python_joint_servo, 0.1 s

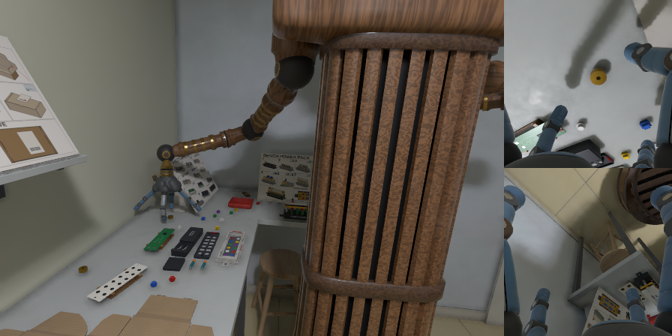R joints 82 88 -106 140 76 -81 -31, 429 -349 287, 0 0 -100, 0 100 0, 195, tips 0 -110 179, 109 0 179, 0 109 179, -109 0 179. L joints 18 60 104 87 -60 -77 76, 319 776 43, 0 0 -100, 99 15 -1, 115, tips 0 74 179, 146 0 157, 0 -60 179, -146 0 157. Torso joints 494. Base. Camera -856 294 553, 97 7 -23, 9 -100 4
right.servo_j([1.428, 1.540, -1.856, 2.441, 1.328, -1.413, -0.533])
right.gripper.move(0.195)
right.move_thumb(0.000, -0.110, 0.179)
right.move_index(0.109, 0.000, 0.179)
right.move_middle(0.000, 0.109, 0.179)
right.move_ring(-0.109, 0.000, 0.179)
left.servo_j([0.308, 1.055, 1.814, 1.526, -1.053, -1.338, 1.331])
left.gripper.move(0.115)
left.move_thumb(0.000, 0.074, 0.179)
left.move_index(0.146, 0.000, 0.157)
left.move_middle(0.000, -0.060, 0.179)
left.move_ring(-0.146, 0.000, 0.157)
torso.move(0.494)
base.move(0.000, 0.000, 0.000)

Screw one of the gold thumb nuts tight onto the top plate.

left.servo_j([0.296, 1.067, 1.828, 1.533, -1.056, -1.324, 1.410])
left.gripper.move(0.095)
left.move_thumb(0.000, 0.063, 0.179)
left.move_index(0.146, 0.000, 0.158)
left.move_middle(0.000, -0.048, 0.179)
left.move_ring(-0.146, 0.000, 0.158)
